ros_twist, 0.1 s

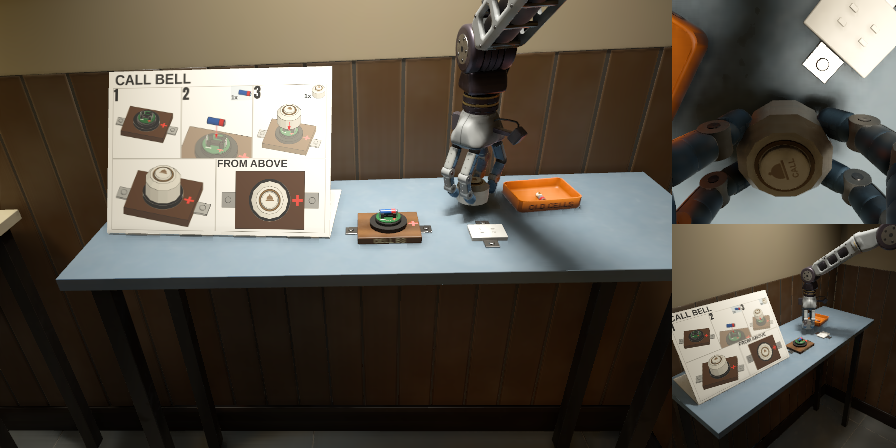R 951 120 46, 0 -1 -100, -66 76 -1, 39, tips 19 -27 146, 18 28 146, -18 28 146, -18 -27 146. Camera 121 320 456, 86 6 -50, 4 -100 -5

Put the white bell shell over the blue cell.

twist: {linear: {x: -0.066, y: 0.156, z: 0.082}, angular: {x: 0.01, y: -0.01, z: 0.71}}
gripper: {position: 0.024}
thumb: {thumb_x: -0.003, thumb_y: 0.005, thumb_z: 0.013}
index: {index_x: 0.000, index_y: 0.000, index_z: 0.000}
middle: {middle_x: 0.000, middle_y: 0.000, middle_z: 0.000}
ring: {ring_x: 0.000, ring_y: 0.000, ring_z: 0.000}
